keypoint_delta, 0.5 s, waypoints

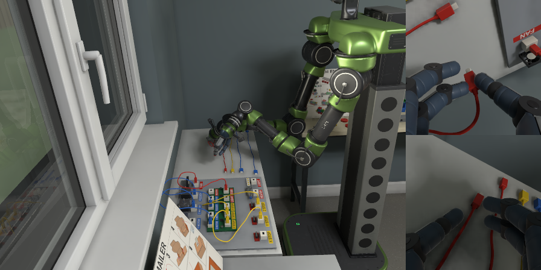R 5 838 1728, -7 50 87, 86 -41 30, 22, tips 0 -20 146, 12 19 147, -12 19 146. L 7 769 1393, -50 86 -9, -44 -34 -83, 9, tips 0 10 145, 12 -23 147, -12 -11 144. Base. Camera 877, -3 44 90, 100 8 0

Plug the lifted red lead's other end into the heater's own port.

R494518541520500504514504496t500501500i500498501m500498501 L501500500502503508494496493t500484493i500500500m500522488 B500500500
